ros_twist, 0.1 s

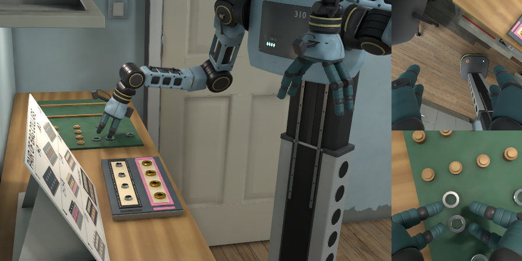R 363 -506 882, 31 -28 -91, -68 -74 -1, 33, tips 19 -25 110, 19 25 110, -19 25 110, -19 -25 110. L 431 289 1209, 0 0 -100, 0 -100 0, 112, tips 19 66 131, 19 -66 131, -19 -66 131, -19 66 131. Base. Camera 1326 814 1494, -68 -65 -34, -70 71 5

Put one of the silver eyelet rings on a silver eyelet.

right_twist: {linear: {x: 0.000, y: -0.001, z: -0.019}, angular: {x: 0.00, y: 0.00, z: 0.00}}
right_gripper: {position: 0.027}
right_thumb: {thumb_x: 0.000, thumb_y: 0.010, thumb_z: -0.004}
right_index: {index_x: 0.000, index_y: -0.012, index_z: -0.004}
right_middle: {middle_x: 0.000, middle_y: -0.012, middle_z: -0.004}
right_ring: {ring_x: 0.000, ring_y: 0.012, ring_z: -0.004}
left_twist: {linear: {x: 0.000, y: 0.000, z: 0.000}, angular: {x: 0.00, y: 0.00, z: 0.00}}
left_gripper: {position: 0.112}
left_thumb: {thumb_x: 0.000, thumb_y: 0.000, thumb_z: 0.000}
left_index: {index_x: 0.000, index_y: 0.000, index_z: 0.000}
left_middle: {middle_x: 0.000, middle_y: 0.000, middle_z: 0.000}
left_ring: {ring_x: 0.000, ring_y: 0.000, ring_z: 0.000}
cmd_vel: {linear: {x: 0.000, y: 0.000}, angular: {z: 0.00}}
